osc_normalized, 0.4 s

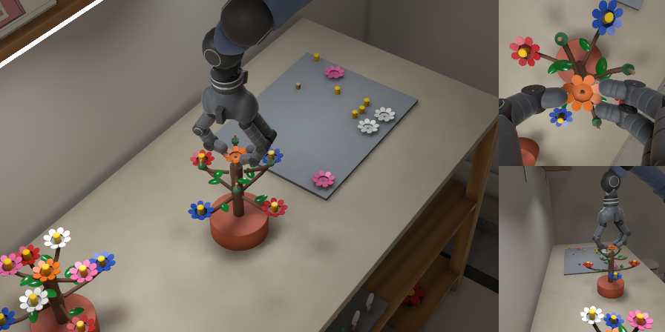R 795 64 226, -4 0 -100, -100 3 4, 34, tips 0 -28 160, 15 28 161, -15 27 160. Base. Camera 307 1153 1390, 27 -65 -71, -93 -36 -3

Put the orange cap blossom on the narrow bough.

[0.002, 0.005, -0.064, 0.000, 0.000, 0.000, 0.76, 0.000, 0.000, 0.000, 0.000, 0.000, 0.000, 0.000, 0.000, 0.000, 0.000, 0.000, 0.000]
